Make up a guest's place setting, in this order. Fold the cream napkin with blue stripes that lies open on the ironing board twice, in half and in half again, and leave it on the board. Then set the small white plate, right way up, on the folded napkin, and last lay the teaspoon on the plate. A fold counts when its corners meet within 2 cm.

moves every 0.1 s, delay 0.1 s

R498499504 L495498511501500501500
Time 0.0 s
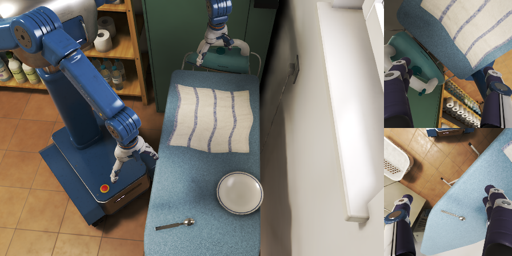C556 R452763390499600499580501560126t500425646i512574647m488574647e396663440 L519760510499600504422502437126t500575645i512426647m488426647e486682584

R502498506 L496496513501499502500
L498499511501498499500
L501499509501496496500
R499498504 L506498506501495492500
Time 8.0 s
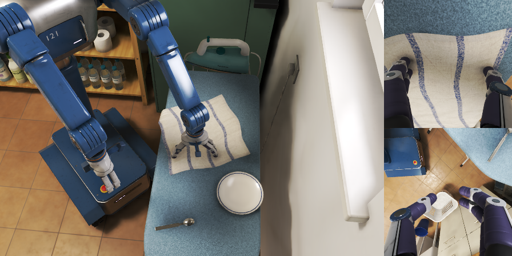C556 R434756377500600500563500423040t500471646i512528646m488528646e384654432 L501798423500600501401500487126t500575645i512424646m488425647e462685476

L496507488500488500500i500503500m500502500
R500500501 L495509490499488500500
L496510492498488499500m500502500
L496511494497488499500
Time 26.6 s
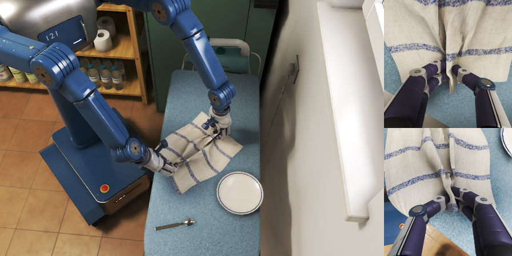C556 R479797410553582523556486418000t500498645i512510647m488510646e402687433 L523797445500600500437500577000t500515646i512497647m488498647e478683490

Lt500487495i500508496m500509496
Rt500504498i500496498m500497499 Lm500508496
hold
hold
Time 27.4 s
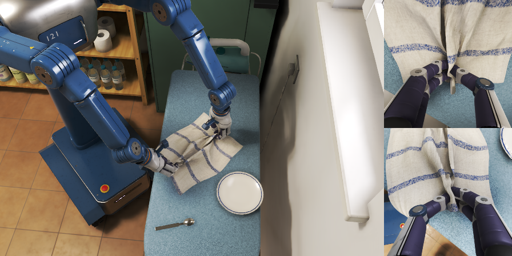C556 R480795409553582523556487418000t500498645i512511646m488510646e402686433 L523797444500600499437501577000t500511645i512499646m488500646e478681491

R500481501 L501482500
R501477499m500496499 L503477497
R504474496t500505498i500495498 L505474494
R507473494 L506474493
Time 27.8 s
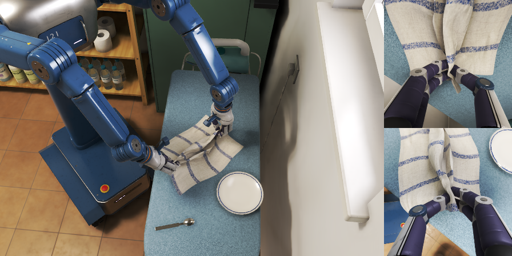C556 R482787407553581524556487418000t500498645i512510647m488510646e401682433 L525788442500600499437501577000t500511645i512499646m488500646e477678491

R509472491 L507474492
R510472489500500500500m500495498 L507476492
R511473488499500499500t500506497 L506479492
R510476488499501499500i500494498 L504483492
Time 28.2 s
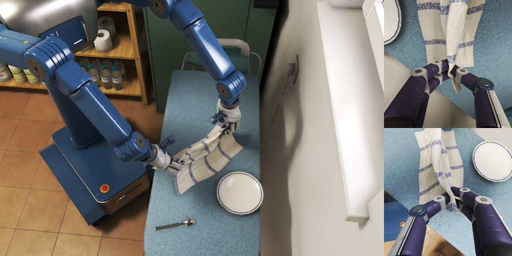C556 R487777401553582523556487418000t500498645i512510647m488510646e400681432 L530778437501600498437502577000t500511645i512499646m488500646e476676491

R510479487499502499500 L504486492499500500500
R509483487498502498500 L503490493497500499500
R506486490498503497500t500507497 L501495496497500499500
R503491494498503497500m500494498 L498499499498500498500
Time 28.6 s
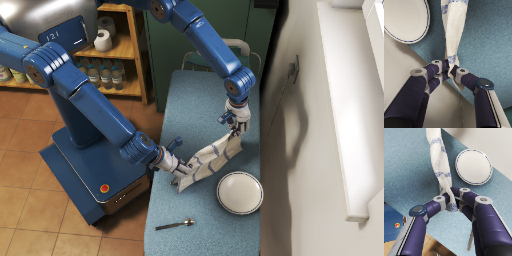C556 R494768393555581519553483417000t500498645i512510647m488510646e399683429 L537768428506600492437509577000t500511645i512499646m488500646e476679490

R500496499498502498500 L494504503499500499500
R496499503499502499500t500507496i500493497 L491507507500500500500
R492503507t500508496 L487512512501500502500
hold
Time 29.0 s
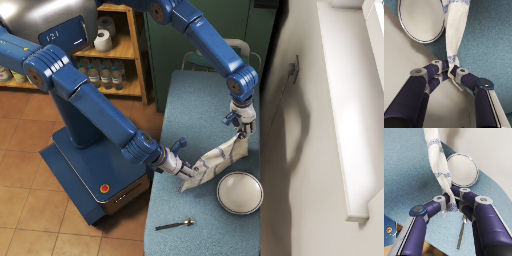C556 R498763388559579513549477416000t500498645i512510647m488510647e399685429 L541764423511598486438518576000t500511645i512499646m488500646e476680489

Rm500493497 L484514517
Ri500492497
R488507511
Rt500509496
